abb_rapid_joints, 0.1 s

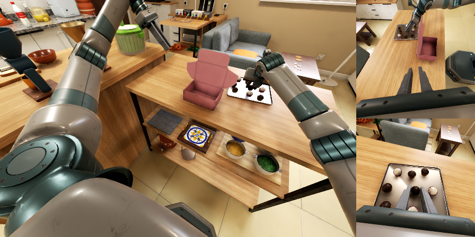R joints 75 3 -60 65 -146 78 44, 879 34 27, 65 8 -75, 13 -99 0, 31. L joints 87 55 -46 61 -77 107 -56, 679 469 214, 20 -58 -79, -94 -33 0, 20. Torso joints 538. Base. Camera 123 46 442, 57 37 -74, 54 -84 0
T_ROB_R: MoveAbsJ [74.7,2.8,-60.3,64.5,-146.4,78.2,44.1], vmax, fine, tool0;
T_ROB_R: g_MoveTo 31.3;
T_ROB_L: MoveAbsJ [87.0,54.9,-45.9,61.2,-76.8,107.1,-55.7], vmax, fine, tool0;
T_ROB_L: g_MoveTo 20.2;
Set_torso [538.5];
Set_base [0.0,0.0,0.0];

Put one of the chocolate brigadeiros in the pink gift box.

T_ROB_R: MoveAbsJ [76.4,4.1,-59.2,69.7,-144.8,83.2,45.6], vmax, fine, tool0;
T_ROB_R: g_MoveTo 30.7;
T_ROB_L: MoveAbsJ [87.0,54.9,-45.9,61.3,-76.8,107.1,-55.6], vmax, fine, tool0;
Set_base [0.0,-0.1,0.0];
